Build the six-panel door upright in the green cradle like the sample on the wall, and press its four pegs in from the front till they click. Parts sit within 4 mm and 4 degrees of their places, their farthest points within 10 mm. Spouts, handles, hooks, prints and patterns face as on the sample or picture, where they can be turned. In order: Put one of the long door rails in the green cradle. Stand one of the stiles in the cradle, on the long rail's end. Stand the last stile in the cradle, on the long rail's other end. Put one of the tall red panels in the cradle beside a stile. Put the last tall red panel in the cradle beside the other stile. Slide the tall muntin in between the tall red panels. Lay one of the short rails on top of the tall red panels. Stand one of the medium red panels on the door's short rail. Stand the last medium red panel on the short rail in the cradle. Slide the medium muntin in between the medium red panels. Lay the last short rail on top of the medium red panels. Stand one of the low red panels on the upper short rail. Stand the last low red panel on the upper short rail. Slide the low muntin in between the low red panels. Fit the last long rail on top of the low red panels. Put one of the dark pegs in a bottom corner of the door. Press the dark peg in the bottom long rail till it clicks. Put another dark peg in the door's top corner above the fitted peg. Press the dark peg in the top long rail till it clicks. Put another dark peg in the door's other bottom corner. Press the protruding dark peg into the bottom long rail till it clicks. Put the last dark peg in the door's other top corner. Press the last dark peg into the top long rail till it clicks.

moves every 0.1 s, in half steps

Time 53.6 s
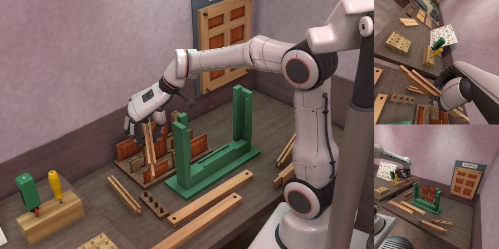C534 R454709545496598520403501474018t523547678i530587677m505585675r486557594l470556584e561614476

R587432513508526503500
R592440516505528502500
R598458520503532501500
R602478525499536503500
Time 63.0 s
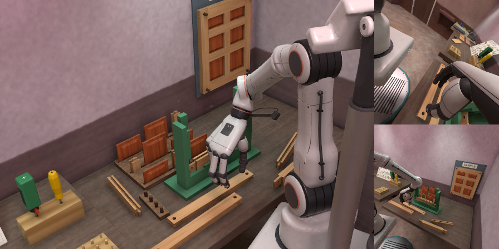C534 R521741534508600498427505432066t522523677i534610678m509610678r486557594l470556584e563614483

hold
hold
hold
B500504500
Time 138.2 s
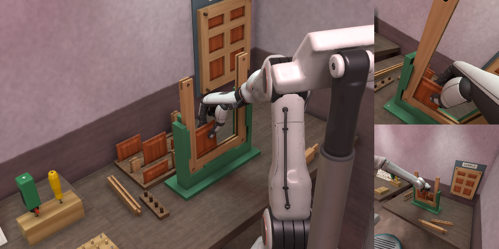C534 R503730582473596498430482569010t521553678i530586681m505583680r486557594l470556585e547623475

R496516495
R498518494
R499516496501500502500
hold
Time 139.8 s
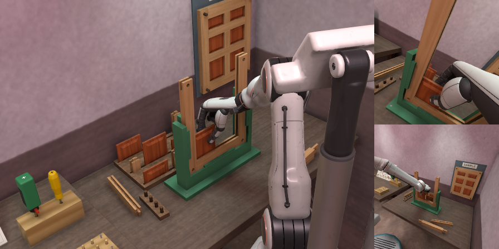C534 R502735582471596497430481569020t521548678i529590681m505588680r486557594l470556585e547624478

Rt500486499i504510498m503514499
Ri503507498m503508499
Rt500495500i502503499m502502500
Ri501500500
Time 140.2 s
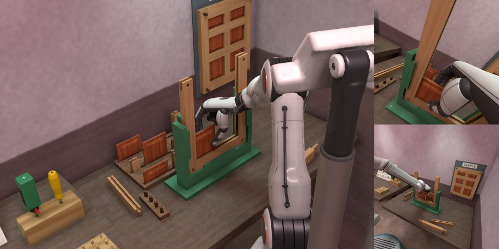C534 R502735582471596497431481569043t521535677i533599678m508599678r486557594l470556585e547624478

hold
Ri500499500
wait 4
R501488497
R501470497
R500450500499500498500
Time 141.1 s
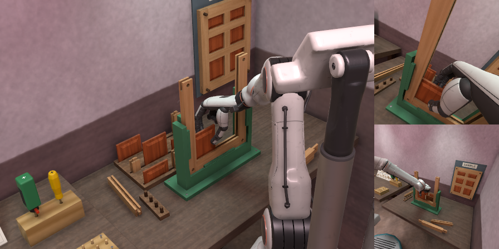C534 R503733582471596497431481569043t521535677i533598678m508599678r486557594l470556585e547623476

R498432501499500496500
R486426508494500491500
R467428519489500483500
R447440534485502478500
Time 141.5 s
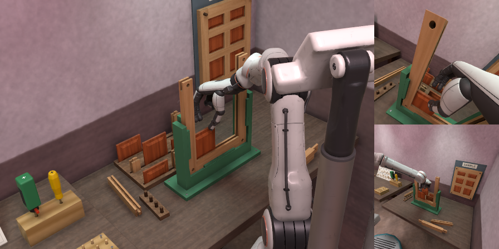C534 R500717584477597492430489570043t521535677i533598678m508599678r486557594l470556585e545621473

R427450544488504475500
R412464545492506473500
R402478540500508472500
R398498536506508472500
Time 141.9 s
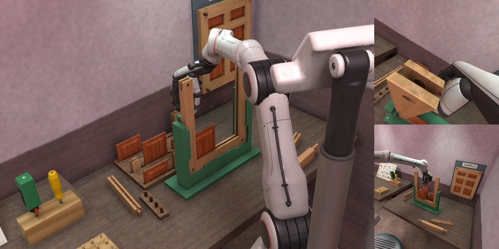C534 R485710592494599485432507573043t521535677i533598678m508599678r486557594l470556585e535627482

R399520527512506471500
R403540521520504473500
R408552517523502476500
R415564514526502479500
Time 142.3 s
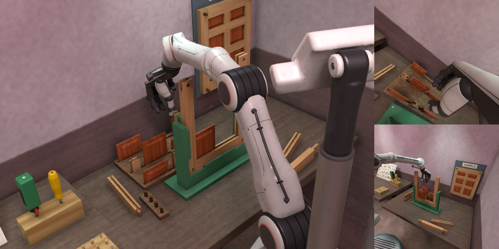C534 R463717600517598496438514577043t521535677i533598678m508599678r486557594l470556585e521634488

R426576509528500485500
R441582504528498489500
R458582503526494494500
R474574499521494498500
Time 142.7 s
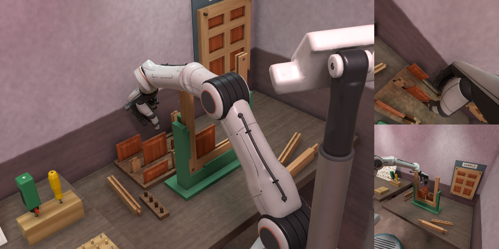C534 R449734603527595514438506579043t521535677i533598678m508599678r486557594l470556585e512639488

R490552495513496501500
R498530494507496502500
R503516497
R504508499
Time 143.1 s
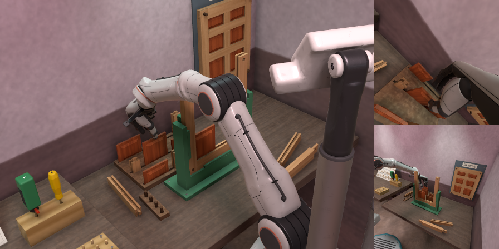C534 R448741603526594521437501577043t521535677i533598678m508599678r486557594l470556585e510640488

R502502499500500500500
hold
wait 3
R504498499
hold
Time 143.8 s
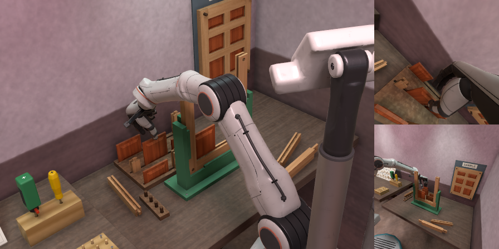C534 R448742603526594521437501577043t521535677i533598678m508599678r486557594l470556585e510640488

hold
hold
R502516499t500506500i500495500m501494500
R502538499502500499500
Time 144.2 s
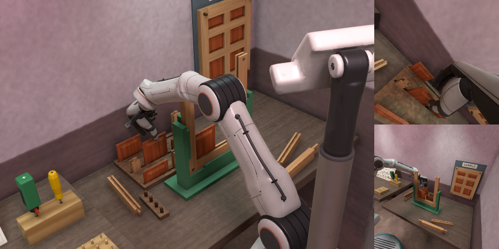C534 R448745603526594521437501577037t521537677i533596678m509596678r486557594l470556585e510640488

R504554499i500495500m500494500
R502554499t500505500i500495500m500495500
R502548499t500503499i500498500m500497499l501500499
R502530499t501515496i499493498m500492497r500500497l501500497
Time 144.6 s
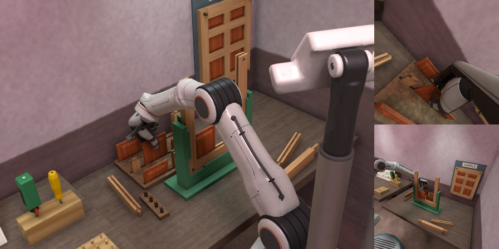C534 R448756603527594521437501577025t521543676i533591678m509590678r486557594l470556585e508644491

R501512497t500501499i500499499m500498499r500499500l500499500
Rt501510497i499494498m499494498r500500498l500500498
Rt501513496i499493498m499493497r500500496l500500496
Rt502516495i499492498l501501496
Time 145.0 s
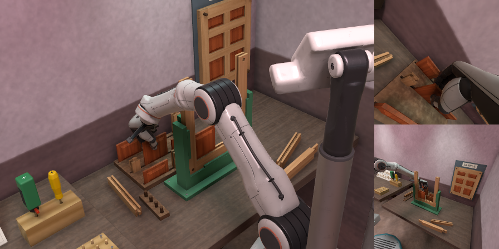C534 R448757603527594521437501577012t522551674i533585676m508585676r486557591l470556582e508645492

Rt501512497r500500496l501501496
Rt501510497i500495499m500494498r500501496l501501497
Rt501507498i500496499r500501496l501501497
Rt500504499i500497499m500497499r500501496l500501497
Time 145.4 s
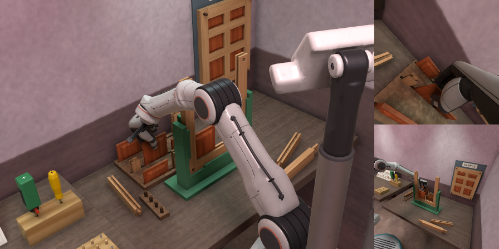C534 R448757603527594521437500577012t522552674i533585677m509585676r486558585l470557577e508645492

Rt500501500i500499500m500498500r500501496l500501497
Rt500499501i500500501m500500501r499501496l500501497
Rt500497501i500501501r499501498l500501498
Rt500498501r499502500l500501500
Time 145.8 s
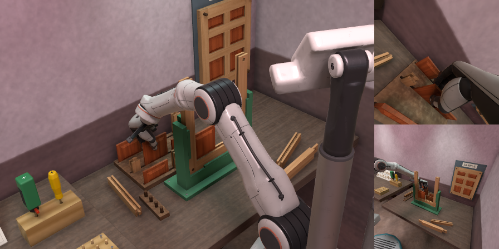C534 R448757603527594521437500577015t522549675i533586678m509585677r486559581l469559573e508645492

Rt500509502i496493500m497492501l500500501
Rt500509502
Rt500511500i497493499m498492500
Rt501516497i499493500m498489498
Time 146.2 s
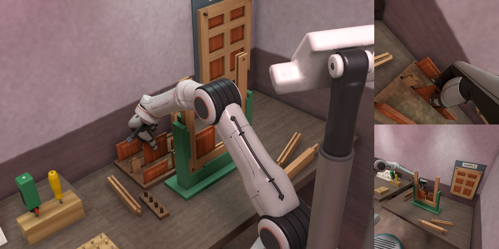C534 R448757603527594521436500577012t521550679i530583679m505582680r485560582l469559574e508645492

Rt502521494i499493499m499487495
Rt501518494i500492499m500486493
Rt500514495i500488496m503488493
R503500501t499513495
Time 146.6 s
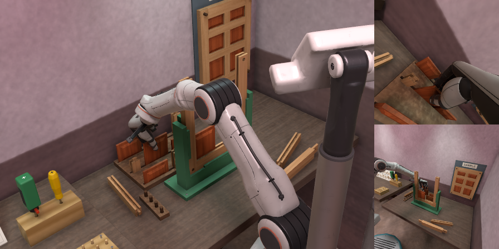C534 R448757603527594521436500577011t520548679i530580679m504579679r485560582l469559574e508645492

hold
hold
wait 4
R501500497
hold
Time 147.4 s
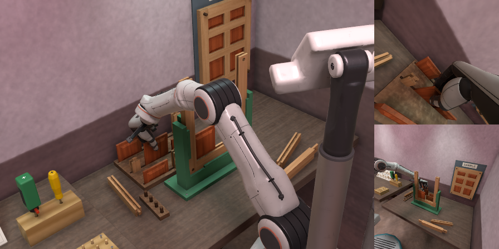C534 R448757603527594521437500577011t520546678i530579679m506578678r485560582l469559574e508645492

hold
R502484499
R504464499
R505438496497502499500
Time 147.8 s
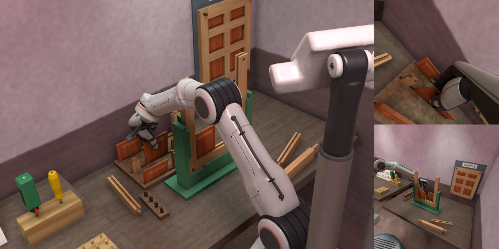C534 R448755603527594521437501577011t520546678i530579679m506578678r485560582l469559574e508643491

R509420494493504494500
R519406495491504493500
R535398495487504494500
R551398497487502494500
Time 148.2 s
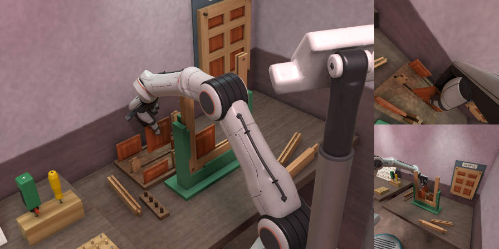C534 R453735602531594515439508579011t520546678i530579679m506578678r485560582l469559574e512638487

R559404498488500496500
R571410500487498501500
R579416499491498504500
R585426497493498505500
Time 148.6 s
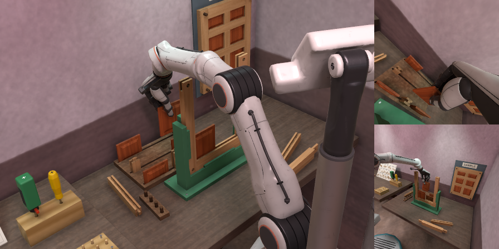C534 R467716602530595508438513577011t520546678i530579679m506578678r485560582l469559574e521632484

R590430493494496507500
R593438491497496508500
R601442489501496508500
R602452481505496507500
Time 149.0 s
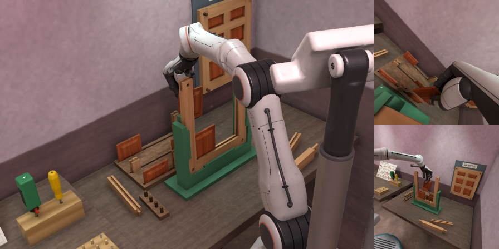C534 R485704601525597507435511575011t520546678i530579679m506578678r485560582l469559574e532624477

R603462477509496505500
R601476471510496503500
R589488469509496501500
R565498475506498498500
